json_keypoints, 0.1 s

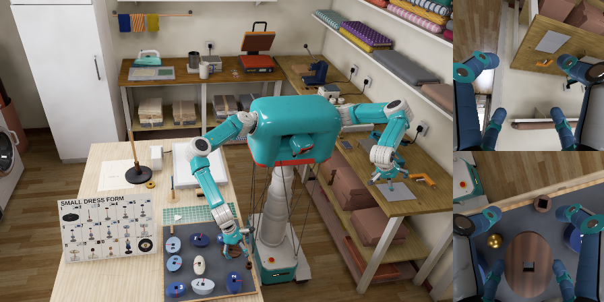R 527 -372 93, 10 35 -93, 49 -83 -26, 84, tips 0 -47 124, 47 0 123, 0 51 123, -50 0 123. L 475 260 375, -23 59 -77, -48 -76 -44, 84, tips 0 48 123, 49 0 123, 0 -49 123, -49 0 123. Base. Camera 1373 -622 1257, -79 16 -60, 17 98 4
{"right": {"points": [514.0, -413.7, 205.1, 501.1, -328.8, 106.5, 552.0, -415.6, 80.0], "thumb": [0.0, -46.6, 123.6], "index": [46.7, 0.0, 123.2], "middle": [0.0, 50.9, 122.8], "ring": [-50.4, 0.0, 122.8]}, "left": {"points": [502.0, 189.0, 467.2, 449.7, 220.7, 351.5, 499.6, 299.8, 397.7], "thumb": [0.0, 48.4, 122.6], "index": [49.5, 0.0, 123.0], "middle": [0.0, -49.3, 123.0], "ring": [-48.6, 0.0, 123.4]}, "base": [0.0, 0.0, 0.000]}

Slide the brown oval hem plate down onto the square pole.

{"right": {"points": [485.6, -437.6, 244.6, 483.9, -358.4, 144.1, 520.0, -436.7, 121.3], "thumb": [0.0, -46.5, 123.6], "index": [46.8, 0.0, 123.4], "middle": [0.0, 33.4, 121.8], "ring": [-32.0, 0.0, 121.8]}, "left": {"points": [501.2, 188.7, 467.5, 449.0, 220.4, 351.7, 499.0, 299.6, 398.0], "index": [49.6, 0.0, 123.0], "middle": [0.0, -49.6, 123.0], "ring": [-48.7, 0.0, 123.2]}}
